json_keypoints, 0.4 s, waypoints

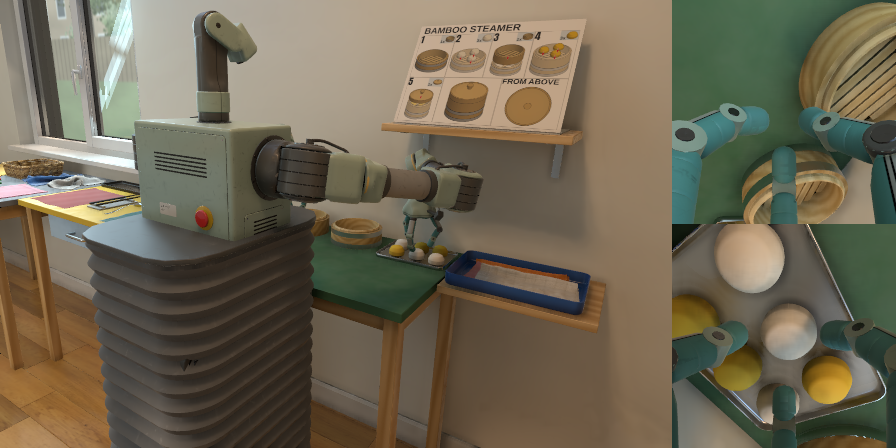R 592 -233 54, 11 0 -99, -49 87 -5, 56, tips 0 -36 146, 31 18 147, -31 18 147. L 508 173 110, 27 0 -96, 54 82 16, 25, tips 0 20 147, 18 -10 146, -18 -10 146. Base. Camera -643 -717 484, 81 51 -28, 54 -84 3
{"right": {"points": [578.8, -233.5, 173.7, 610.1, -266.2, 56.2, 573.1, -200.3, 52.4], "thumb": [0.0, -35.8, 146.3], "index": [31.0, 18.0, 146.7], "middle": [-31.1, 18.0, 146.6]}, "left": {"points": [475.5, 172.4, 225.0, 520.5, 191.2, 113.1, 496.1, 154.1, 106.1], "thumb": [0.0, 20.2, 146.8], "index": [17.9, -10.0, 146.1], "middle": [-17.9, -10.3, 146.2]}, "base": [0.0, 0.0, 0.000]}

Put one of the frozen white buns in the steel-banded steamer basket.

{"right": {"points": [578.4, -233.5, 143.3, 610.1, -266.6, 26.0, 572.8, -200.3, 22.0], "thumb": [0.0, -35.2, 146.1], "index": [31.6, 18.1, 146.9], "middle": [-30.7, 17.6, 146.1]}, "left": {"points": [475.5, 172.5, 224.9, 520.6, 191.3, 113.0, 496.1, 154.2, 106.0], "thumb": [0.0, 21.0, 146.0], "index": [18.3, -10.1, 146.1], "middle": [-17.8, -10.4, 146.2]}}
